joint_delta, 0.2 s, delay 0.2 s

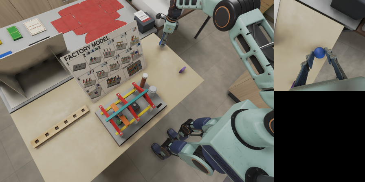R joints 14 74 -14 52 17 56 -68, 652 -224 51, 0 0 -100, 65 -76 0, 44. Torso joints 455. Base. Camera 283 408 741, 24 -32 -92, -63 -77 10

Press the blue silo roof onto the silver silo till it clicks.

R498488500510498503500491
